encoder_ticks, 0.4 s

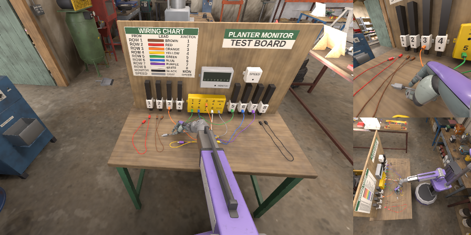R joints 10 75 135 55 -50 -21, 747 37 904, 0 68 -73, 100 -2 -2, 0, tips 15 37 122, 16 59 122, 6 36 87, -9 32 79, -18 32 71. Torso joints 705. Base. Camera 38 155 1692, 72 -14 -67, -19 -98 0
2167,2898,135,2673,1474,1807,0,15,37,122,16,59,122,6,36,87,-9,32,79,-18,32,71,705,0,0,2048

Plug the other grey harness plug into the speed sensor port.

2112,2912,152,2601,1483,1825,1,15,35,122,16,59,122,6,36,87,-9,31,78,-17,33,71,705,0,0,2048
